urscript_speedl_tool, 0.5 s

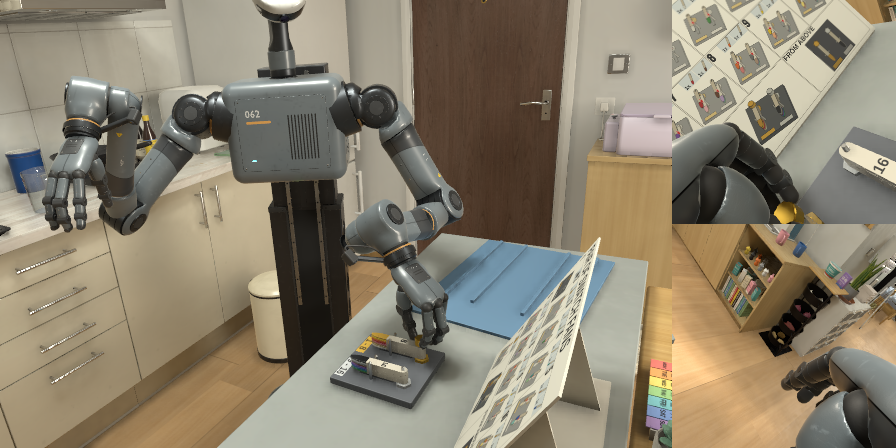R -469 271 900, 1 100 0, -9 0 -100, 96, tips 17 -13 122, 29 106 123, 6 107 125, -18 107 121. L 115 530 822, 1 100 0, -62 1 78, 15, tips 17 -32 123, 25 -62 124, 6 -64 124, -13 -40 61. Base. Camera 596, -3 34 94, 100 7 0

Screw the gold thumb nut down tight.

speedl(in_tool([0.000, 0.000, 0.000, 0.00, 0.00, 0.00]), a=5) # right
rq_move(0) # right
set_thumb([0.000, 0.000, 0.000]) # right
set_index([0.000, 0.000, 0.000]) # right
set_middle([0.000, 0.000, 0.000]) # right
set_ring([0.000, 0.000, 0.000]) # right
speedl(in_tool([-0.002, 0.004, 0.001, 0.00, 0.00, 1.31]), a=5) # left
rq_move(255) # left
set_thumb([0.001, 0.001, -0.001]) # left
set_index([0.000, 0.002, 0.000]) # left
set_middle([0.000, 0.000, -0.001]) # left
set_ring([0.000, -0.002, -0.007]) # left
set_base([0.000, 0.000, 0.000])
